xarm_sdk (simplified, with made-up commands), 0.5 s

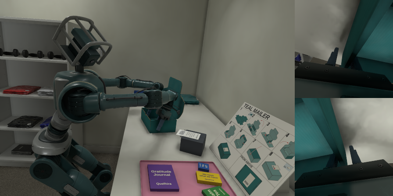R 470 -22 40, -34 -2 -94, 2 -100 1, 34. L 465 228 39, -32 -1 -95, 2 -100 0, 34. Base. Camera 128 -1064 502, 24 94 -25, 97 -23 7
right.set_servo_cartesian([469.8, -21.9, 39.6, 179.5, 19.7, 1.2])
right.set_gripper_position(264)
left.set_servo_cartesian([465.1, 228.2, 38.7, -179.9, 18.9, 1.3])
left.set_gripper_position(265)
base.move(0.0, 0.0, 0.0)

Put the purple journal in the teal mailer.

right.set_servo_cartesian([473.5, -34.1, 111.4, 179.4, 5.0, -3.6])
right.set_gripper_position(573)
left.set_servo_cartesian([473.9, 247.6, 120.3, -178.7, 2.7, -3.0])
base.move(0.2, 0.0, 0.0)
